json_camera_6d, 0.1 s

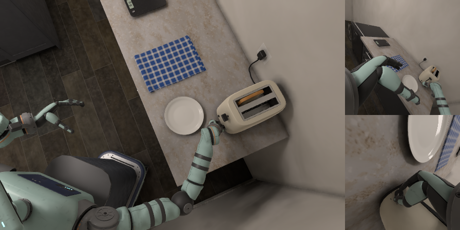R 246 61 1085, 78 14 61, -40 -64 65, 9, tips 13 24 104, 13 53 105, 6 38 53. L -308 6 706, 91 28 30, -12 88 -47, 81, tips 13 10 103, 18 -89 104, 3 -89 105. Camera 1114, 0 -21 -98
{"right": {"position": [0.246, 0.061, 1.085], "rotation": [-0.487, 0.752, 0.443, -0.399, -0.643, 0.653], "gripper": 0.009, "thumb": [0.013, 0.024, 0.104], "index": [0.013, 0.053, 0.105], "middle": [0.006, 0.038, 0.053]}, "left": {"position": [-0.308, 0.006, 0.706], "rotation": [0.391, -0.393, -0.832, -0.116, 0.876, -0.468], "gripper": 0.081, "thumb": [0.013, 0.010, 0.103], "index": [0.018, -0.089, 0.104], "middle": [0.003, -0.089, 0.105]}}

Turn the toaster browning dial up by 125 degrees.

{"right": {"position": [0.246, 0.062, 1.085], "rotation": [-0.525, 0.681, 0.510, -0.432, -0.730, 0.530], "gripper": 0.000, "thumb": [0.015, 0.041, 0.098], "index": [0.016, 0.034, 0.098], "middle": [0.005, 0.037, 0.054]}, "left": {"position": [-0.308, 0.006, 0.706], "rotation": [0.390, -0.393, -0.833, -0.116, 0.876, -0.468], "gripper": 0.081, "thumb": [0.013, 0.010, 0.103], "index": [0.018, -0.089, 0.104], "middle": [0.003, -0.089, 0.105]}}
